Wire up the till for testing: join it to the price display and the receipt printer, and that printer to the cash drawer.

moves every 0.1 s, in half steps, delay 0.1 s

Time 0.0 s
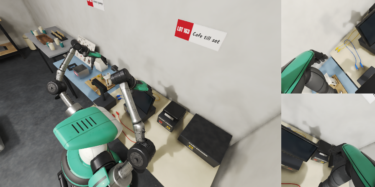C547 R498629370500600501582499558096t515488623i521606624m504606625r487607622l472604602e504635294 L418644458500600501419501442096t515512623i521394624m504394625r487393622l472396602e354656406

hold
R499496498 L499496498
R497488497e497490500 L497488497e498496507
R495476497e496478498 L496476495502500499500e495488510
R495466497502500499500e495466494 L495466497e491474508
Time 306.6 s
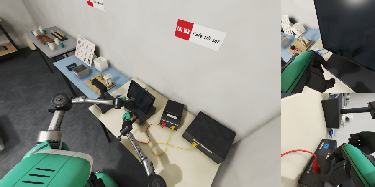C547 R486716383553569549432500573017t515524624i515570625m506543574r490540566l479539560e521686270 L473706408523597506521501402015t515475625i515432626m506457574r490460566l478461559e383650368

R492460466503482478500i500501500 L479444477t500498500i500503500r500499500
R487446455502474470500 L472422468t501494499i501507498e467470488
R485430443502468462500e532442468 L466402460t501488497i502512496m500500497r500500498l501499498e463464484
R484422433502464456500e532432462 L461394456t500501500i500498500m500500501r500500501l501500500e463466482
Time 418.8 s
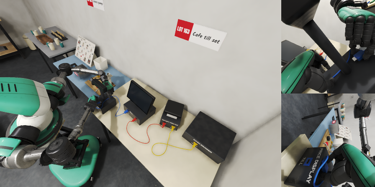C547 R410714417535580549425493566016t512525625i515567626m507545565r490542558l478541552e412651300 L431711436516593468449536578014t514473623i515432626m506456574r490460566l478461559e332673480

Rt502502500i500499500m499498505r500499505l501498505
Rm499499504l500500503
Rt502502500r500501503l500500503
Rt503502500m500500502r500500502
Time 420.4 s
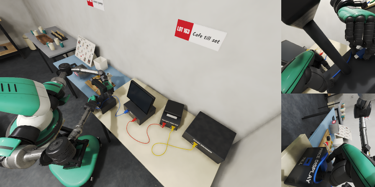C547 R411714417535580549425493566015t515526624i515569626m506543574r490540566l478539559e412651300 L431711436516593468449536578014t514473624i515432626m506456574r490460566l478461559e332673480

Rt503500501
hold
hold
Rt504500500
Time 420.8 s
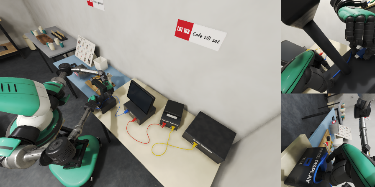C547 R410714417535580549425493566015t515526625i515569626m506543574r490540566l478539559e412651300 L431711436516593468449536578014t514473624i515432626m506456574r490460566l478461559e332673480

R503504502
hold
Rt504499500i500500499
R496504502497512498500t504497500i500501499
R486504502492526497500i500502500
R477504500492532497500t504497500
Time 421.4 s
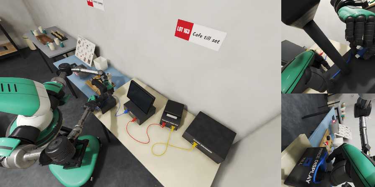C547 R410714418536580548426493566015t515526624i515569625m506543574r490540566l478539559e411647301 L431711436516593468449536578014t514473624i515432626m506456574r490460566l478461559e332673480

R482506497492530497500t502500500i500501500 Lt506521502
R490508490495520496500t501511498i501491498m500500499r500500499
R492508487t502521495i502482495m500500497r500500497l501500497
Rt504529491i504473491
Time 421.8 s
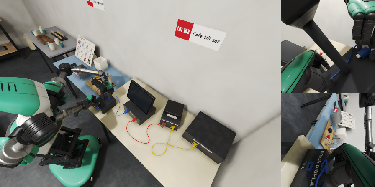C547 R407714416549580535442500582017t513524624i515569625m506543574r490540566l478539559e393622315 L431711436516593468449536578013t514472624i515432626m506456574r490460566l478461559e332673480

Rt505528489i505473489m500500497r500500497
Rt504526489i505473488m500500497r500500497l501501498
Rt504526489i505472488m500500497l501501498
Rt504527489m500500497r500500497l500501498
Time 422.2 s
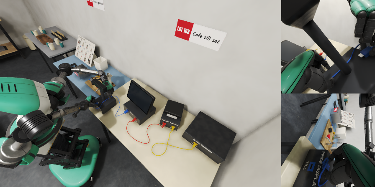C547 R407714415550580534443500582005t514533623i515563624m506543570r490540562l479539556e391620316 L431711436516593468449536578014t514473624i515432626m506456574r490460566l478461559e332673480

Rm500500497r500500497l500500498 Lt507521502
hold
Rm500500497r500501497l500501498
R500504500
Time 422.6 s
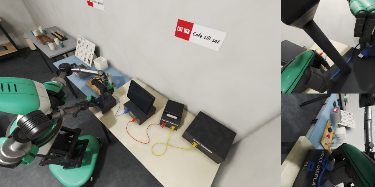C547 R407714415550580535443500582004t514534623i517563624m506543566r491540559l479540553e391620316 L431711436516593468449536578014t514473623i515432626m506456574r490460566l478461559e332673480

R500500497
R498494493499498502500m500501498r499501499l500501499
R494492485502492501500
R491490476502484501500t504522491i502476490r499501499
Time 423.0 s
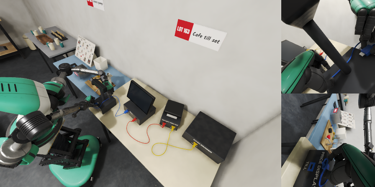C547 R406713414549580535442500582005t514534623i517563624m506544563r490541557l478542552e392620315 L431711436516593468449536578013t514472623i515432626m506456574r490460566l478461559e332673480

R485496466502478501500t504514495i501484494m500501499r500501499l500500499
R488504463502478501500t504512497i502486496 Lt507522503
R490518473502484501500t502513497r500502499
R494532485499490502500t501513497i502487497
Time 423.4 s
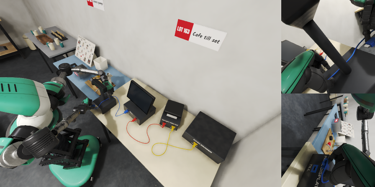C547 R402713407543580542432498573006t515532623i515563624m506545562r490542556l478542551e401628300 L431711436516593468449536578014t514473623i515432626m506456574r490460566l478461559e332673480

R498546496499494502500t501514496r500501500
R503550502i502486496
R505546506t501514496
R507536508
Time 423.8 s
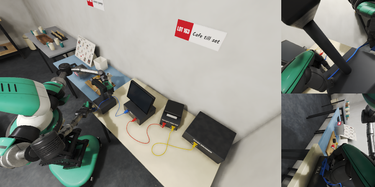C547 R401723406540580544428498569007t515532624i515563625m506545562r490543556l478542550e406635300 L431711436516593468449536578013t514473624i515432626m506456574r490460566l478461559e332673480

R510522507
R510510507
hold
hold
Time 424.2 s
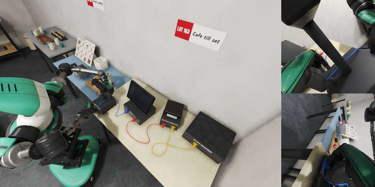C547 R402727407540580544428498569007t514532624i515563625m506545562r490543556l478542550e407638302 L431711436516593468449536578013t514473624i515432626m506456574r490460566l478461559e332673480

hold
Lt507522501
hold
R503502502 Lt506522501
R505500504499498502500
R506500505499496502500
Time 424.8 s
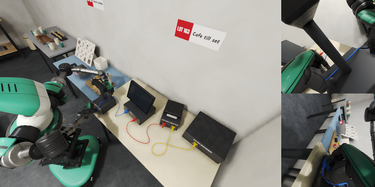C547 R402727407540580544428498569007t514532624i515563625m506545562r490543556l478542550e407638303 L431711436516593468449536578014t514473623i515432626m506456574r490460566l478461559e332673480

R508502503499494502500e515534484
R506502502499496502500e509522492
Re502506497 Lt507521503
hold
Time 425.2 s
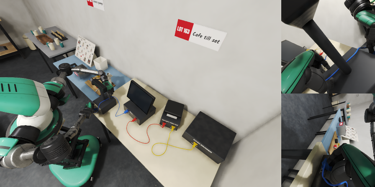C547 R403727407538581545426498567007t514532624i515563625m506545562r490543556l478542550e410644300 L431711436516593468449536578014t514473623i515432626m506456574r490460566l478461559e332673480

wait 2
Lt507521503
hold
R503502502
R502504504
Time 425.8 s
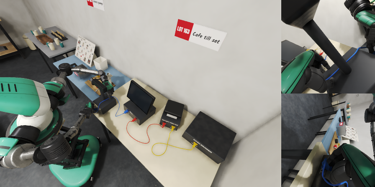C547 R403727407538581545426498567007t514532624i515563625m506545562r490543556l478542550e410644300 L431711436516593468449536578014t514473623i515432626m506456574r490460566l478461559e332673480

Lt507521503
R505502504
R506500505
R506500505
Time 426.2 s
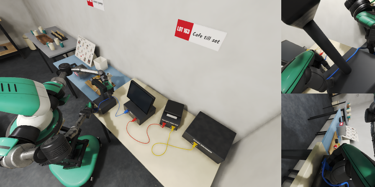C547 R403727408538581545426498567007t514532624i515563625m506545562r490543556l478542550e410644300 L431711436516593468449536578013t514472624i515432626m506456574r490460566l478461559e332673480

Lt507521502
Rt502517494i503483494
R505502504t502520493i503480493m500500501
Rt503524491i504476491
Rt504529487i506471487
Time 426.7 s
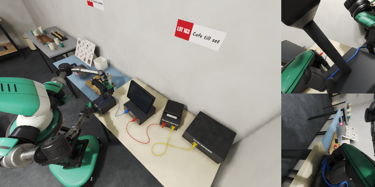C547 R403727408538581545426498567006t515533624i515563625m506545562r490543556l478542550e410645300 L431711436516593468449536578013t514473624i515432626m506456574r490460566l478461559e332673480

R508502506t504533484i506467484
R513500510t505534484i507467484
R518500513t504533484 Lt507522501
R519500514i506466483
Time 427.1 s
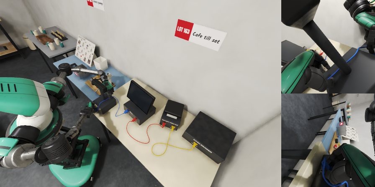C547 R403727409538581544425498567005t516534624i516563625m506545563r490543556l478542550e410645300 L431711436516593468449536578013t514473624i515432626m506456574r490460566l478461559e332673480

R522502514t503533484
R524502515
Lt508520502
hold
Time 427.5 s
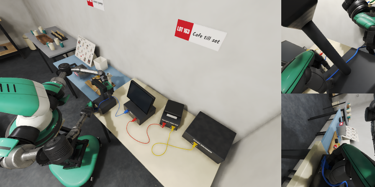C547 R404727410537582544425498566004t519535623i516564625m506545563r490543556l478542550e411648300 L431711435517593468449536579015t513474623i515432626m506456574r490460566l478461559e332673480

Lt509520503
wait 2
Lt510520502
Lt510520502
R523502510501496498500
R525502506501492498500
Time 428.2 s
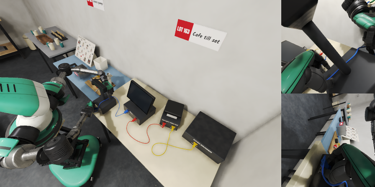C547 R404727410537582544425498566004t520535623i516564625m506545563r490543556l478542550e411648301 L431711436517593468449536579014t513473624i515432626m506456574r490460566l478461559e332673480

R528504506501492498500 Lt510520502
R528504509501494498500
R527504510
R528504513 Lt511520502
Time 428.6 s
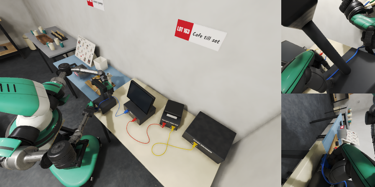C547 R405726410534582547420498560003t521538622i516566626m506545563r490543556l478542550e413655297 L431711436517593468449536579014t513473623i515432626m506456574r490460566l478461559e332673480

R528506513
R526506512
R520504507 Lt511520503
hold
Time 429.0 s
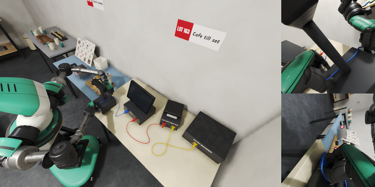C547 R406727411534582547420498560002t521539622i516567626m506545563r490543556l478542550e413657297 L431711436517593468449536578013t514473623i515432626m506456574r490460566l478461559e332673480

hold
hold
R512504507t498526487i506462483
R504504508t498524489i506465485
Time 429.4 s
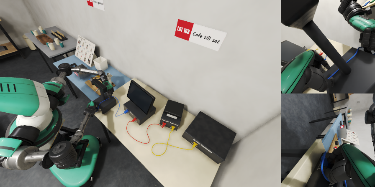C547 R406726411534581547420498560002t521539622i516567626m506545563r490543556l478542550e413657297 L431711436517593468449536578013t514472624i515432626m506456574r490460566l478461559e332673480

R500504507t497523490i505466486
R495502506t497522491i505468487
Rt496515494i504476491m500500502r500499502l500499501
R498504503t495500499i500492497m500499506r500498505l501499503 Lt509520501
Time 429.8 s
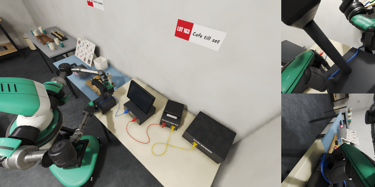C547 R405726411535581547421499561004t521536623i517565626m506545563r490543556l478542550e413655298 L431711436516593468449535579014t515473624i515432626m506456574r490460566l478461559e332673480

R492504497498500503500t494490501i499503500m500498510r500496507l501498508
R487504490496502505500t494489501i500505500r500498507l501498505 Lt508520501
R482504484495506504500t496490501i500506500r500499505l500499503
R480504480493508502500t498497501i499500500m500500502r500501503l500500502
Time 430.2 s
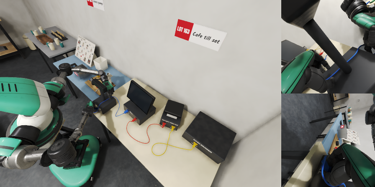C547 R404727410534582545421498562012t516528624i515566625m507543572r490540563l479539557e412653298 L431711436516593468449536578013t515472623i515432626m506456574r490460566l478461559e332673480

R482504481492506504500i500497500r500500502l500500502 Lt507521503
R488504486495504504500t500502500
R495502494t500503500l500500501
Rt501503500 Lt507521503
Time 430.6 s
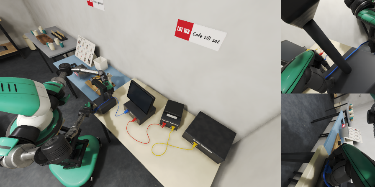C547 R400727406535585540425500566014t513525625i515566625m507543574r490540566l478539559e410645300 L431711436516593468449536578013t515473623i515432626m506456574r490460566l478461559e332673480

hold
Rt502504500i500498500
Rt501506500i500495500
Rt501506500
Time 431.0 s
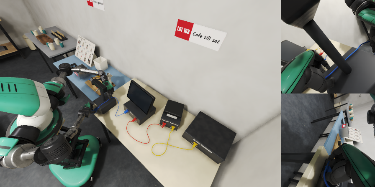C547 R399727406535585540425500566010t514529625i515565625m507543574r490540566l478539559e410644300 L431711436516593468449536578013t515473624i515432626m506456574r490460566l478461559e332673480

Rt500506500i500495500 Lt506521502
Rt500506500i500495500
Ri501495500
Rt501507498i501494498
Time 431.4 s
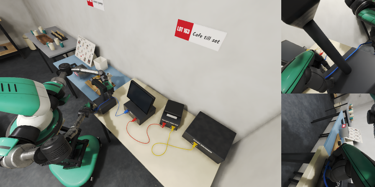C547 R400727406535585540425500566000t515536625i516559626m507543574r490540566l478539559e410644300 L431711436516593468449536578014t514473623i515432626m506456574r490460566l478461559e332673480

Rt502516494i503484494m500500498r500500497l501500498 Lt506521503
Rt502522491i503480491m500500497
Rt502520492i503482493m500500497r500500497l501501497
Rt502522491i503481492m500500497r500500497
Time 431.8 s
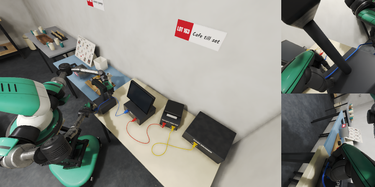C547 R400727406535585540425500566000t515538624i516555624m507543572r490540564l479539557e410644300 L431711436516593468449536578013t514473624i515432626m506456574r490460566l478461559e332673480

Rt502521492i503483493m500500497r500500497l500500498
R500502500t501519493i501485494m500500497r500500497l500500498
Rt502515495i498491496m500500497r500500497l500500498
Rt502509497i500496499m500500497l500501498
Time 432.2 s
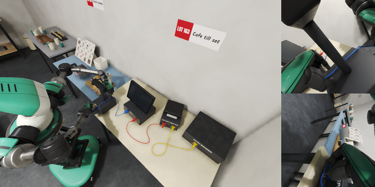C547 R399728405535585540425500566000t513541624i517550623m507543568r490540560l479540555e410644300 L431711436516593468449536578014t514473624i515432626m506456574r490460566l478461559e332673480

R508500506t503505498i500499500m500500497r500501497l500501498
R511500508t503504499i499500500m500501498r500501499
R517498510t503503499i500501500m500501500r499502500 Lt506521501
R522496514i499502501m500500502r499501501l500500501
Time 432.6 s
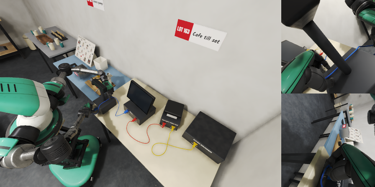C547 R399728405534585539424500566000t513540624i517550623m507544565r491541558l479541552e410645300 L431711436516593468449536578014t513473624i515432626m506456574r490460566l478461559e332673480

R525496516t502503499i499503501m500500503r500500502l500499502
R525498516m500500503r500500503l500499503
R527496520m500500503
R528496523t502505499r500500502 Lt508519503
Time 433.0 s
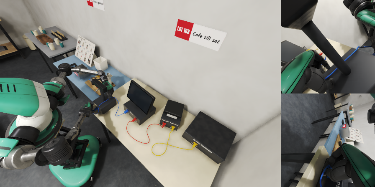C547 R400727406534586539424500565000t514538624i518549623m507544568r490541561l478540555e411647299 L431711435517593469449535579015t512474623i515432626m506456574r490460566l478461559e332673480

Rt502509498i499500501m499500500r500500499l501500500
R530496523t502512497i500498500m500500497r500501497l501501498 Lt510519503
R532496524r500500497 Lt510518502
Rt501509497i499501501m500500497r500501497l500501498
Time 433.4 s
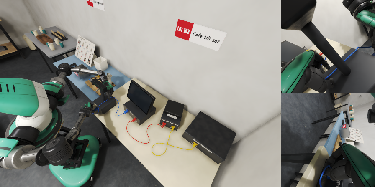C547 R400728406533586539424500565000t514538625i518547622m506544568r490541560l479540555e411648299 L431711435517593469449536579015t512474624i515432626m506456574r490460566l478461559e332673480

Rt501508497i498503501m500501498l500500498 Lt511518502
R532496524t501507498i498504502r500501500l500500499
Rt501506499i498505502m500500501r500500501l500499501
Rt501505499m500499503r500499503l500499502 Lt512517502
Ri498506502m500499504l501499503
Rt501505498
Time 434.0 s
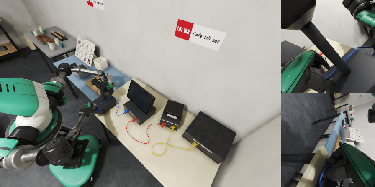C547 R400728406533586539424500565000t514537625i518547623m506544567r490542559l478540554e411648299 L431711435517593469450536579015t512474624i515432626m506456574r490460566l478461559e332673480

R528494519t501501499i498511503m500500503r500500502 L502532501t513517502
R523494512t501492500i497518504m500500504l500500502 L503532502
R518494509t501486500i497523503m500500505r500501503 L503532502
R512496507i497524503r500500502 L503530502t511517503
